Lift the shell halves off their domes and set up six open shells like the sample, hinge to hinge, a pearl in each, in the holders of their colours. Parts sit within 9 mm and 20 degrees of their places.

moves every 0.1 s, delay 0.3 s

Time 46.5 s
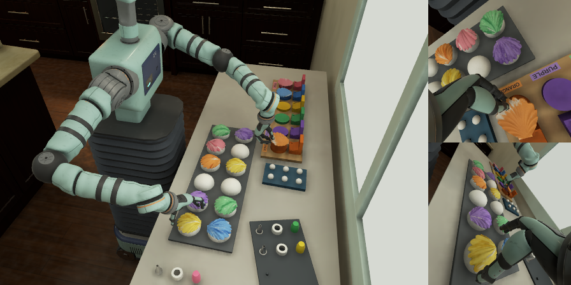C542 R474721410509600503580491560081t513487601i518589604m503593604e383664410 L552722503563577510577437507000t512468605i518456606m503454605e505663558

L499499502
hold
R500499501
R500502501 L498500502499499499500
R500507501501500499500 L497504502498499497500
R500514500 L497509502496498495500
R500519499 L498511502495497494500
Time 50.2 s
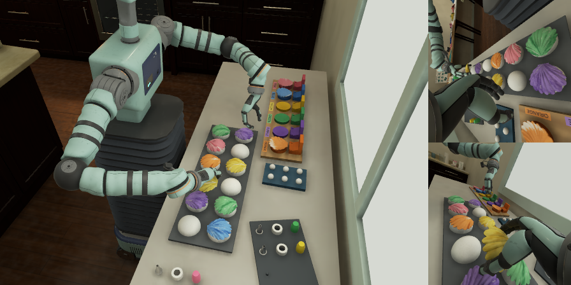C542 R490714443499587549589479540071t513496604i518579605m504581605e397669407 L535705509538591481575482563034t513484604i518438605m503438605e514667595

R523495552521507506500 L484492511475485518500
R523495552521507506500 L483492510475485518500
R522496553521507506500 L483493509476485518500
R522497553521506506500 L483494509476485518500
R521497550521506506500 L484495507476486517500
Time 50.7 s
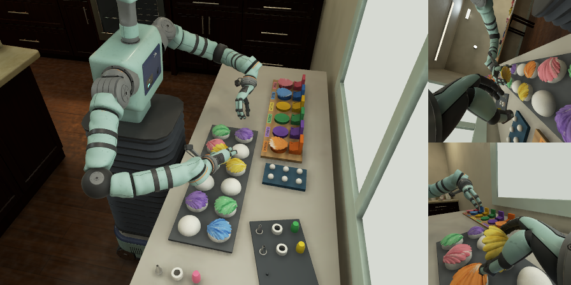C542 R503711472497560580596479520071t513496604i518579605m504581605e411682410 L525699513517584448551538577034t513484604i518438605m503438605e504685615

R519498546519506505500 L485496505478487515500
R515499537515505504500 L488497502483489512500
R511499527511504503500 L491497498487492509500
R506499515 L495497496492496505500
R502499506502501500500 L498498495
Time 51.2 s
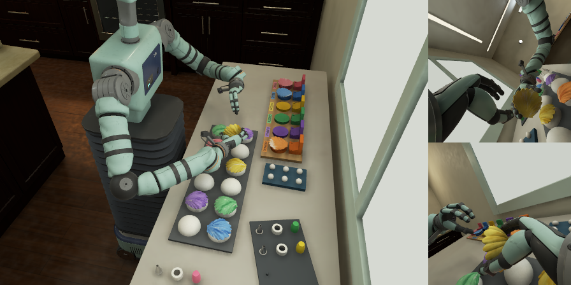C542 R515709499501526597599486503071t513496604i518579605m504581605e425699422 L517696516511560421514578561034t513484604i518438605m503438605e482705624

hold
hold
hold
hold
hold
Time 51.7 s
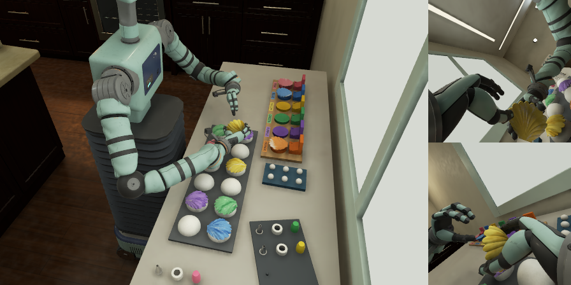C542 R517709505503518598599487499071t513496604i518579605m504581605e429704427 L515695514512553416505584554034t513484604i518438605m503438605e475711622

R499499500 L499498500
L499498499
R499499500
Rt501505501m499498500
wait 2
L499502496502499500500t500495500i499504500m501505500
L500505490504499500500
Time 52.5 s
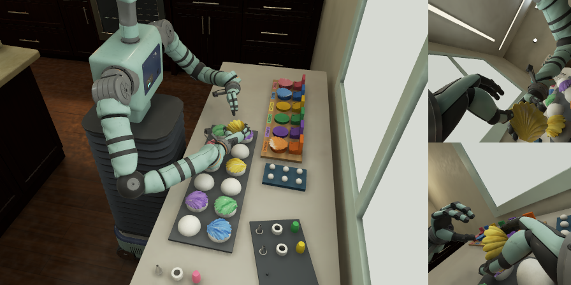C542 R517709505504518598599487499071t513496604i518579605m503581605e428704427 L515695514512553416505584554034t513484604i518438605m503438605e476711621

L501507484506500500500i500504500m500505500
L501509482507500500500t500497500i500504500m500505500
L501507486505500500500t500497500i500504500m500505500
L500503492t500497500i500504500m500505500
L499501497t500497500i500504500m500505500
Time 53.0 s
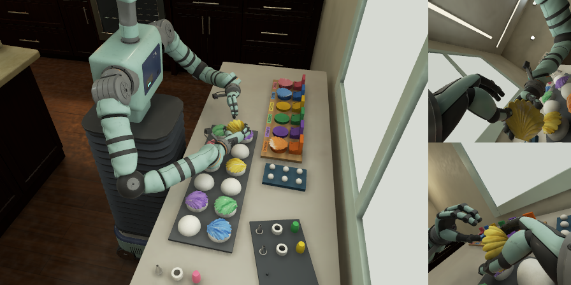C542 R517709505504518598599487499071t513496604i518579605m503580605e428704427 L515698509512558419505581559025t513480604i517441605m504442605e479709620

Lt500496500i500504500m500505500
Li500504500m500505500
Lt499496500i500504500m500505500
Lt499496500i500504500m500505500
Lt500496500i500504500m500505500
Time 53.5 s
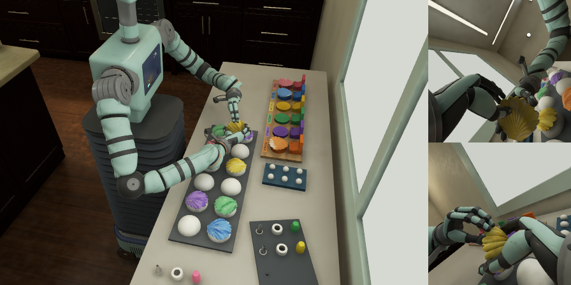C542 R517709505504518598599487499071t513496604i518579605m503580605e428704427 L516701505512561422505578562015t513476604i518447605m504450605e482709616

Lt500496500i500504500m500500499
Rt499505501m501498500 Lt500496500i500504500m500499499
Rt499504501i500497500m501499500 Lt500496500i500505500
Rt500501500i500499500m500499500 Lt500499500i500501500m500501500
R499499500t501500500i500501500m499501500 Lt500497499i500502499m500502500
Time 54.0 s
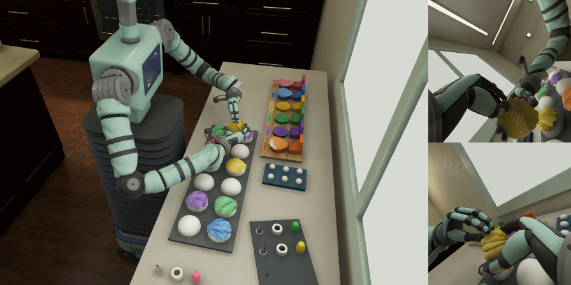C542 R517709505503518598599487499071t513496604i518579605m503580605e428704427 L516701505512561422505578562004t513471604i518453605m503455606e482709617

Rt501499500i500501500m499502500
R499498500t501498500i500502500m500503500 Lt500495499i500503499m500503500
R499498499t500498500i500503500m500503500 L499498502m500503499
R498497496499500500500t500495499i500507500m500506500 L500499504501500499500
R497496491497499500500t500492497i500511498m500510499 L503500511504501498500
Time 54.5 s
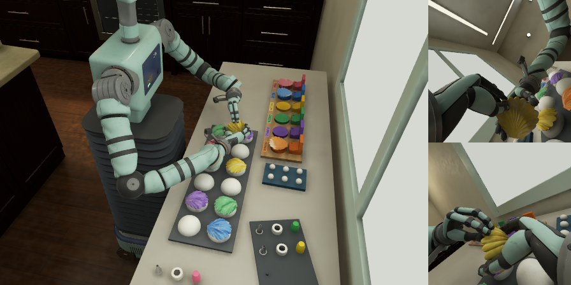C542 R517709505503518598599487499074t513494604i518580605m502581605e428704427 L516701505512561422505578562002t513469604i518455605m503455605e482709617

R496495488493498498500t500494497m501508498 L508500519508503497500
R494496495487496496500t499497498 L517501527515507495500
R493497504482495495500t499500500e517465478 L525503534521510493500
R493498510480494494500t500500501e525455478 L528503536524511492500
R492499513480494494500e530451482 L528503534524511492500
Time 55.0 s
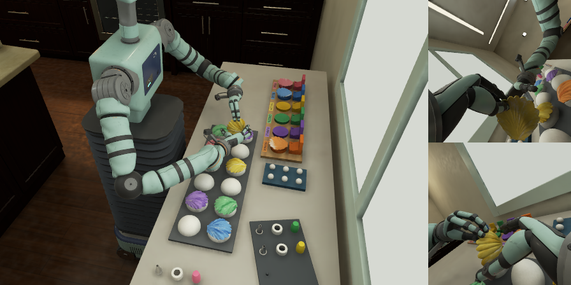C542 R516708501502524597599486501081t514487602i518591603m503591605e428701424 L518701510513566426509574567001t513469605i518455606m503456605e484705621

R491499514481494494500 L526504531523510493500
R491499515481494494500t500501500 L525504530523509493500
R491500518480494494500 L525503531524510492500
R491501519480494494500 L526504532525511491500
R491501520479494494500 L528506532526511491500
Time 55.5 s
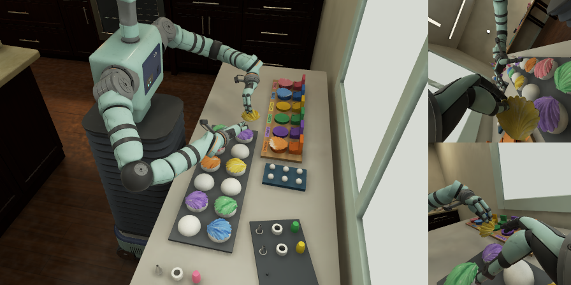C542 R512709505497556582596479518081t513486602i518592603m503592604e440679414 L533705529512590457532537587001t513469605i518455606m503456605e499684627

R492502521479494494500 L528507532526511491500
R492503521479494493500 L528508531526511491500
R491504522479494493500 L528509531526511491500
R490505522479494494500 L527511531526511491500
R490506522479494494500 L526513531526511491500
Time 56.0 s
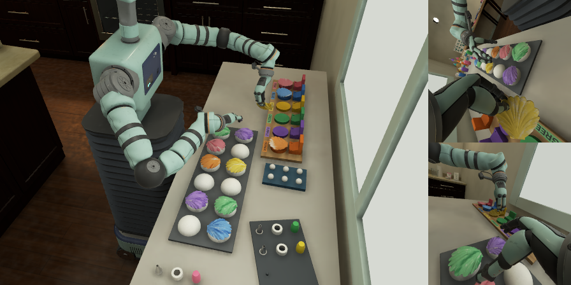C542 R508712515497584554591479537081t513487602i518592603m503592604e449682420 L549709548524597498553489584001t513469605i518455606m503456605e508667622

R491508521480494494500 L524515529524511492500
R492510519482494495500 L521518525521509493500
R494511512488496497500 L513517516514506494500
R496509506495499498500 L505515507507503497500
R497505502498500499500 L500509501503501498500
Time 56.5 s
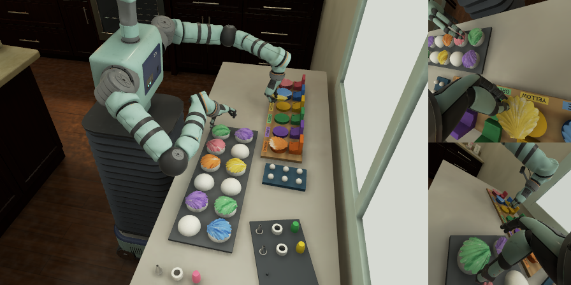C542 R504716526504598517583487554081t513487602i518592603m503592604e465683433 L566716566542584535563445555001t513469605i518455606m503456605e513662612

R498502499 L498503499
R499500499 L498500499
hold
Lt501495499m500501500
hold
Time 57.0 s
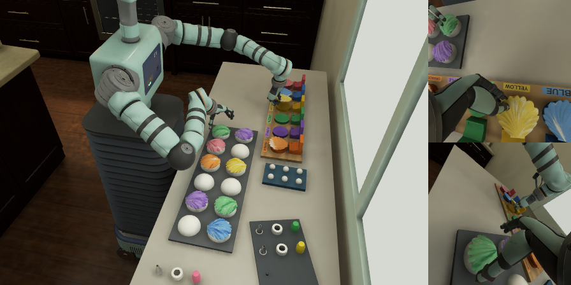C542 R503721529507600506581491558081t513487602i518592603m503592604e468685439 L571722572549576544562435543001t513469605i518455606m503456605e513664609

hold
hold
hold
L498498499
hold
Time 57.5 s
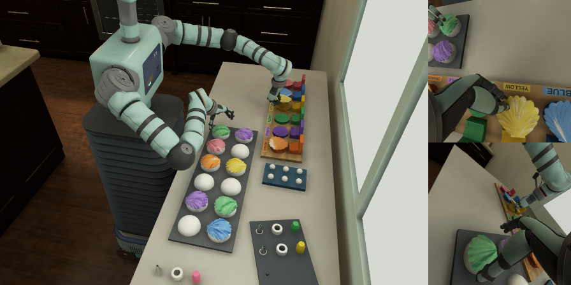C542 R503721529507600506581491558081t513487602i518592603m503592604e468685439 L570722571549575544562435543001t513468605i518455606m503455606e513664609

hold
L499498500
hold
R499501500 L499500500501501499500
R499504500 L498502499503503498500
R499510500 L497506499505504496500
R499517500499499499500 L497511499507505495500
R499520500 L497512499507505495500
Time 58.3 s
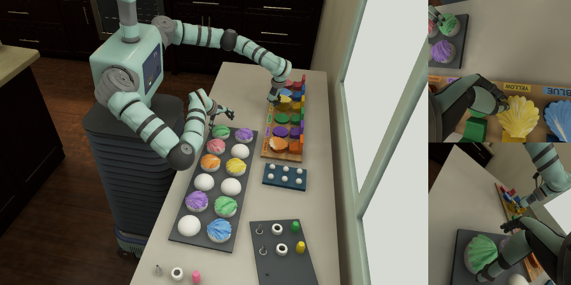C542 R503722529507600506581491558081t513487602i518592603m503592604e468685439 L570723571550574544562434542001t513468605i518455606m503455606e513664609

R499518500 L498509499504504497500
R499513500 L498506499
R499506500
R499502500 L499500501
Lt500496498m500502499
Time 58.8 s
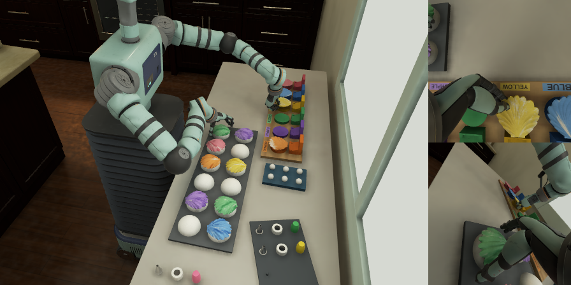C542 R503731529508600505580491559081t513487602i518592603m503592604e465690440 L570729571559566546560426530001t513468605i518455606m503455606e512668607

hold
hold
hold
R499499499t500505502i500492502m500495501 Lt500498499i500502499
Rt500511503i500486503m500489502 L499499500t500500501i500499500m500499500
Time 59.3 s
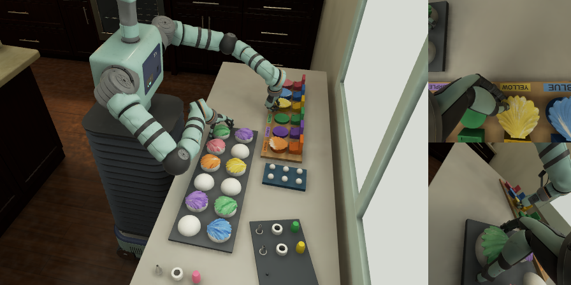C542 R503733529508600505580491559081t513487602i518592603m503592604e464691440 L570729571559566546560426530001t513469605i518455606m503455606e512668607

R499499500t500511502 Lt500501500
Ri500491500m500490501 Lt500501500i500498500m500498500
Rt500493498i500501500m500489500 L499497500t500502500i500498500m500497500
Rt500504501i499499500m500501500 L500496500t500503500i500497500m500497500
Rt500507502 L498496499t500508500i500491500m500490500
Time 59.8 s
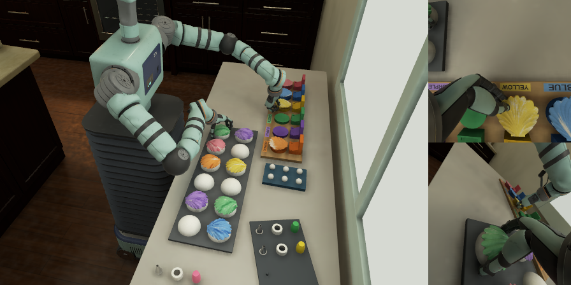C542 R503733529508600505580491559073t513496604i518581606m503583605e464691440 L570730571559566546560426530003t513470605i518454606m503455606e512668607

Rt500510502i500496500m500502500 L495495497t500513500i500487500m500487500
Rt500506501 L492494494i500487500m500487500
L490495492
R499497500 L492495495
R499494500 L496494498
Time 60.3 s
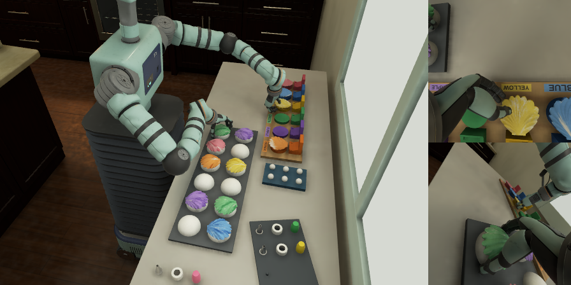C542 R503733529508600505580491559071t513497605i518581605m503581605e464691440 L569728570559566546560426530024t513480605i518443606m503443605e512668607

R500486500501500500500 L496489498499499500500
R501477500503501501500e507487496 L494481496496497501500
R504470499509503504500e505484491 L488472493489493505500
R508466498516505507500 L482466489482489509500
R511469498520507509500 L479466487477487511500
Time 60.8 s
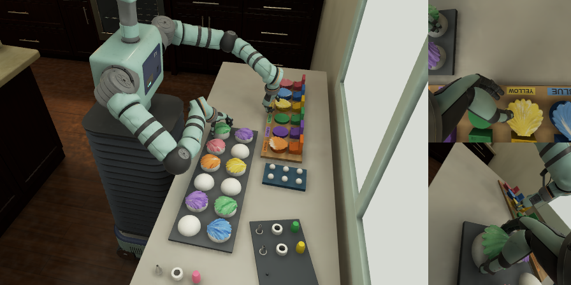C542 R503729529507600506581490558071t513497605i518581605m503581605e465690440 L566724567558567546560426532034t513484605i518437606m503438606e513666608

R512475498521507510500 L478469487474485512500
R512480498522507510500 L479472488474484512500
R512482498522508509500 L479474488474484512500
R512484498522508509500 L479476488473484512500
R512486498522507510500 L479478489473484512500
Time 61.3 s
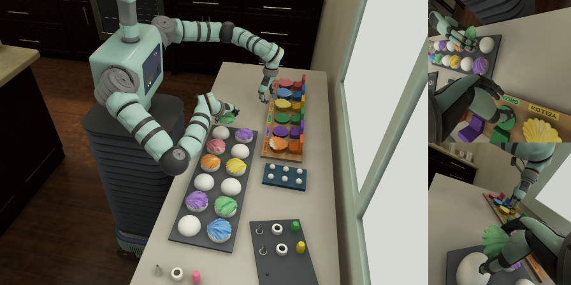C542 R509713529495592538588486545071t513497605i518581605m503581605e464684433 L555708560535590526559457569034t513484605i518437606m503437606e511660618

R511488498522507510500 L478479488473485513500
R511488498522508509500 L478479488473485513500
R511489499522508509500 L479480488473484512500
R510490499521507509500 L479481488473484512500e477520522
R510491499521507509500 L479482487473485512500
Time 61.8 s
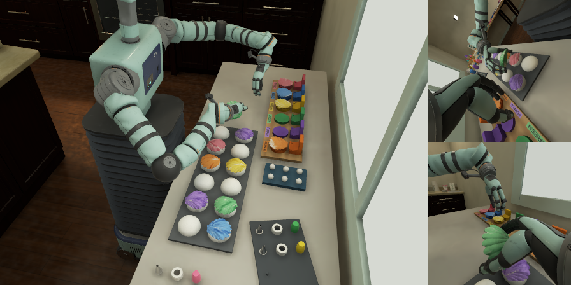C542 R515706529488569571595488528071t513497605i518581605m503581605e458687430 L544698553513599489541505591034t513484605i518437606m503437606e504664633

R510491500522507509500 L479483486474485512500
R510492500521507509500 L480485485475485511500
R508493499518506508500 L481486485477487510500
R506494499514505506500 L485488486482490508500
R504495500510504505500 L490492487487492505500
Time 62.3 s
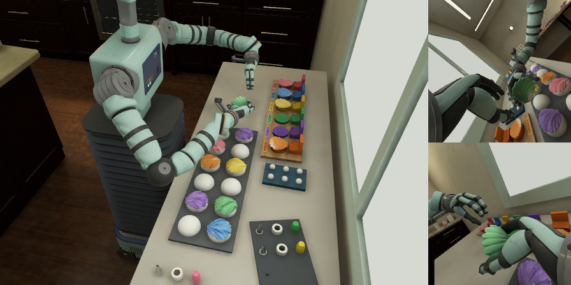C542 R522699529491528595600499510071t513497605i518581605m503581605e453694432 L531686544501581441503558581034t513484605i518437606m503437606e491675644

R502497500506502503500 L494495490492496503500
L497498494497499501500
L499499497
hold
R498498501
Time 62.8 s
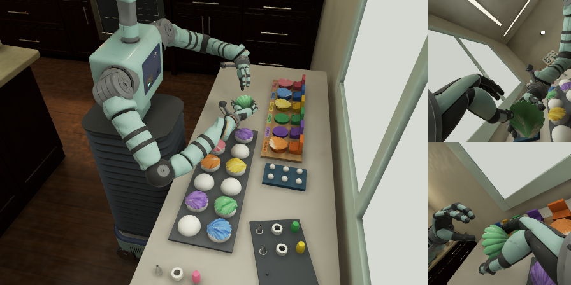C542 R525696529496507600600507503071t513497605i518581605m503581605e451699434 L526682537503564423485576563034t513484605i518437606m503437606e484686645

hold
hold
L499502495t500495500i500503500m501503500
L500505491t500493500i500506500m501506500
L500509486500500499500t500493500
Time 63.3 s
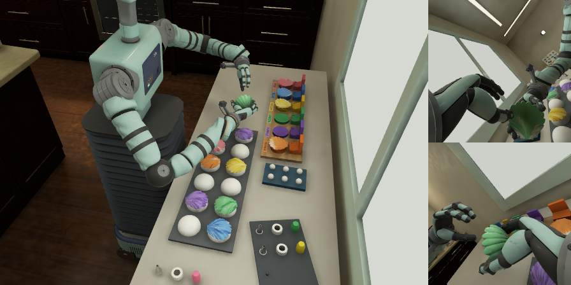C542 R525696529496508600600507503071t513497605i518581605m503581605e451699435 L526682537503564423485576563034t513484605i518437606m503437606e484686644

L500511484500500498500t500494500i500506500m500506500
L499508487t500495500i500506500m500506500
L499504493t500494500i500506500m500506500
L499501497t500494500i500506500m500506500
Lt500494500i500506500m500506500
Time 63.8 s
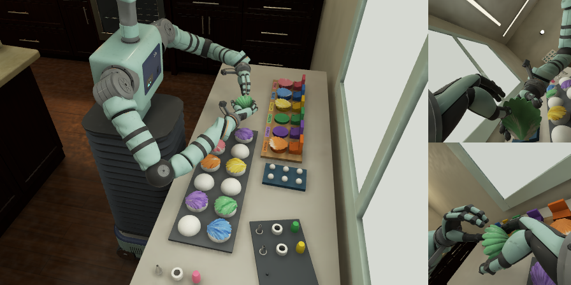C542 R525696529496508600600507503071t513497605i518581605m503581605e451699435 L527687531504564423487577563019t513476605i518444606m504444606e486689640

Lt500494500i500506500m500506500
Lt500494500i500507500m500506500
Lt500496499m500502499
Lt500495498i499503498
hold
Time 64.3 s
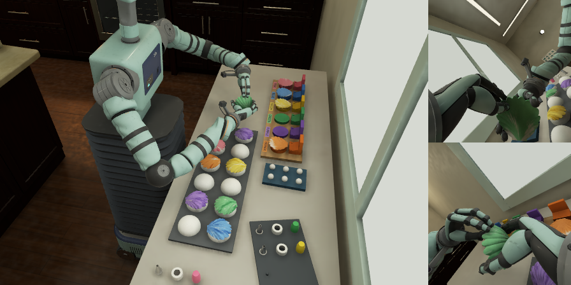C542 R525696529496508600600507503071t513497605i518581605m503581605e451699435 L527687529504564423487577563003t513468605i518453606m504453606e486690638

hold
R498498499t500503500i499497501
Rt500501500i500499500
R499499499t500499500i501500500m500501500
Rt500498500i500501500m500502500
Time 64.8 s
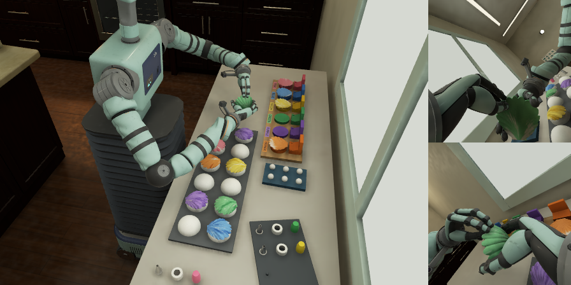C542 R525696529496508600600507503071t513497605i518581605m503581605e451699435 L527688529504564423487576563001t512467605i518454605m504453606e486690639

R499498498t500498500i500502500m500503500 L499498501
R498498496t500498500i500502500m500503500 L499499502
R498498487498501500500t500495499i500506499m500506500 L499500505502501499500
R497498476496502501500t500492497i500509497m500509498 L501500507504503498500
R494499463490504502500i500507498 L507503508510507495500
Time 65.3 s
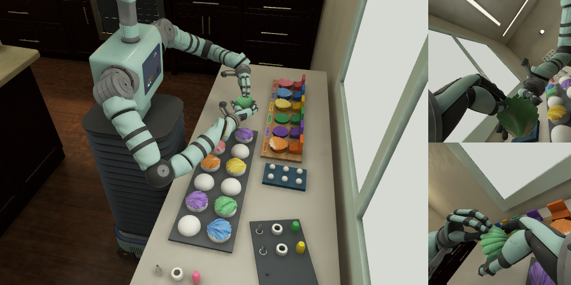C542 R525696528496508600600507503076t513495604i518583605m503583605e451698434 L527687530504564423487577563001t512467605i518454605m504453605e486690639

R491501451484506503500 L513507509516511492500
R489503446480507504500 L517508509520514490500
R488505446478508505500m500501500 L518510509522515488500e528469488
R488506447476508505500 L519511509523516487500
R487506448475508505500 L519511508524516488500
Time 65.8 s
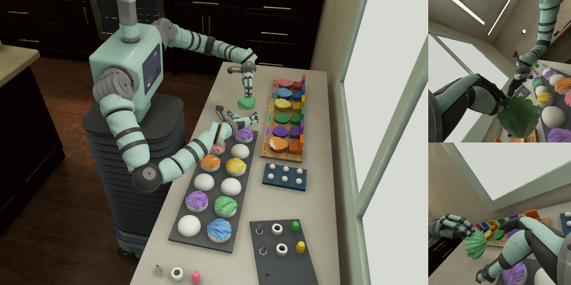C542 R523697512502523597599510496081t513487602i518592603m503592604e443691423 L530690534502574433499567574001t512467605i518454605m504453605e490685639

R487506448475509505500 L519511507525516488500
R487507448475509505500 L519512507525516487500
R487508449475509505500 L519513506524516487500
R487508450475509505500 L519514506525517487500
R487509451474509506500 L519515507525517486500
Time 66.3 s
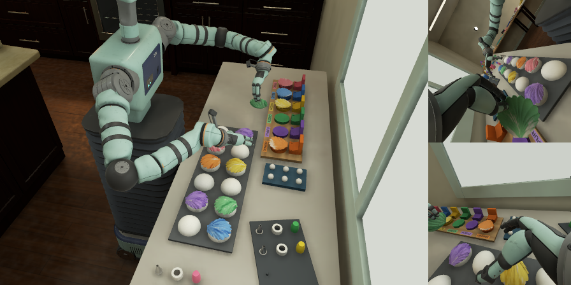C542 R517703482512563576596513474081t513487601i518592603m503593604e431673409 L541698539507595470537526589001t512467605i518454605m504453605e504670628

R488511451474510506500 L519517507525516486500
R488512452474510505500 L519518506525516487500
R488513453474509506500 L518520506524517487500
R488515456475509506500 L517523506523516487500
R489517462478508505500 L515524505520514489500
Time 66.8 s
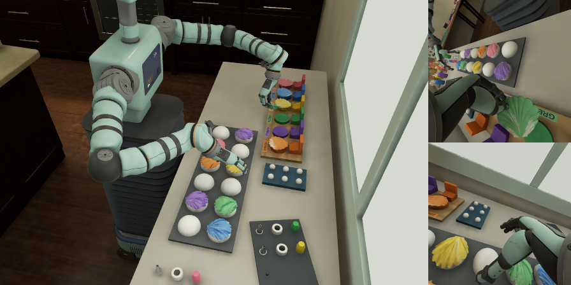C542 R511709452514592536588505453081t513486601i518592603m503593604e423659404 L554708544528595510564473572001t512467605i518454605m504453605e513661611

R493515475485505503500 L509521503514510492500
R496512488492503501500 L503517502507505495500
R498507496 L500511502
R499503500 L499505501
R499500502499500501500 L498501501500500500500
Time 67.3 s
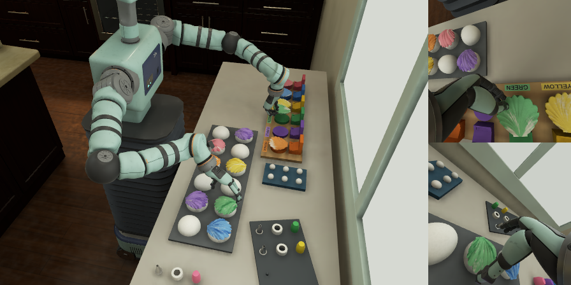C542 R505719428508600494580490441081t513486601i518592603m503593604e422659404 L564720547554577534569437535001t512467605i518454605m504453605e515662596

hold
hold
hold
hold
L499499502
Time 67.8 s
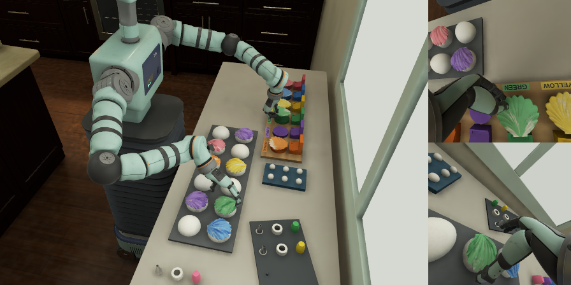C542 R505721428507599492579490440081t513486601i518592603m503593604e422661404 L564723548554576535569436533001t512467605i518454605m504453605e515664595

L499499503
hold
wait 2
R500502501 L499501501501501498500
R500506502501500499500 L499504501502502496500
R500513502 L499508501503503495500
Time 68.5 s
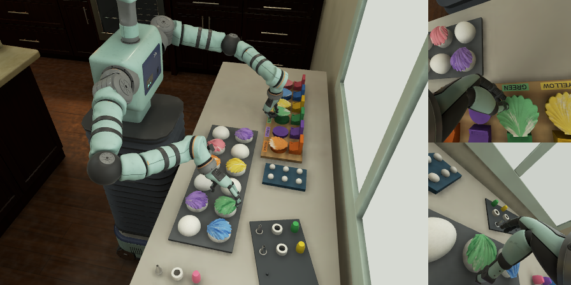C542 R505721428507599492580490440081t513486601i518592603m503593604e422661404 L564723548554576535569436533001t512467605i518454605m504453605e515664595

R500519501501500499500 L498510501503503494500
R500519501 L498509501502502495500
R499515501 L499507502501501497500
R499509501 L499504501
R499503502 L499501501
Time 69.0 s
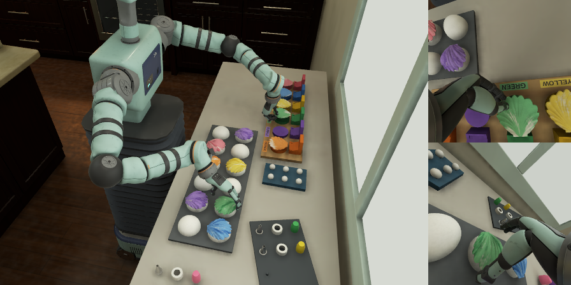C542 R505727428508599494579490440081t513486601i518592603m503593604e422665405 L564726548561571535565430528001t512467605i518454605m504453605e514666595

R499500502 L499500501
R499499501
hold
hold
Rt500501501i499497501m500497501 Lt501497499i500502499
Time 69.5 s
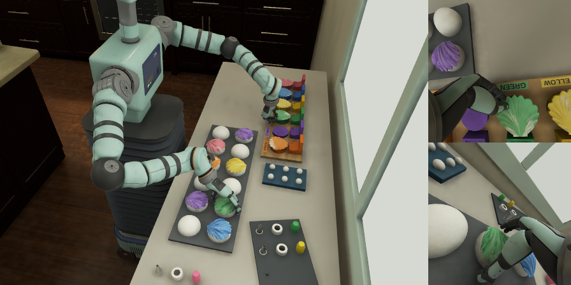C542 R505732428508599494579490440081t513486601i518592603m503593604e422669406 L564729548563569535564428527001t512467605i518454605m504453605e514667595

R499499501t500507503i499492503m500491502 L499499501t500499500i500501500m500501500
Rt500511503i500488502m500488501 Lt500501500i500499500m500499500
Rt500511502m500490500 Lt500501500i500499500m500498500
Ri500491500m500489500 L500498502t500502500i500498500m500497500
Rt500492498i500500501m500494500 L500497502t500503500i500497500m500497500
Rt500504501i500497501m500500501 L498496501t500506500i500494500m500494500
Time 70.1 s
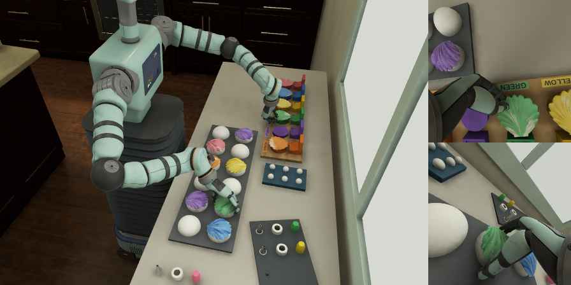C542 R505733428508599494579490440081t513492604i518585605m503585605e422669406 L564729548563569535564428527003t513468605i518453606m504453606e514667595

Rt500508501i500496500m500501500 L495495499t500511500i500490500m500490500
Ri500496500m501500500 L491495497t500513500i500488500m500488500
Rt500506501m500498500 L489495495
R500497501 L492495497
R500493501i500495501 L496495500
